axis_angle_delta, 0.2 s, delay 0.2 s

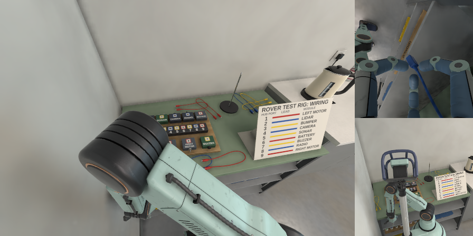R 235 300 773, 25 -3 -97, 96 -6 26, 22, tips 0 -19 132, 16 9 133, -16 9 133. Base. Camera 49 196 1554, 67 -12 -73, -18 -98 0

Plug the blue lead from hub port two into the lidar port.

position: 0.0 0.1 -0.5; rotation: -0.27 -0.73 -0.63 1.0; gripper: 2.1; thumb: 0.0 0.2 0.0; index: -0.2 -0.1 0.0; middle: 0.2 -0.1 0.0
base: 0.0 0.0 0.0
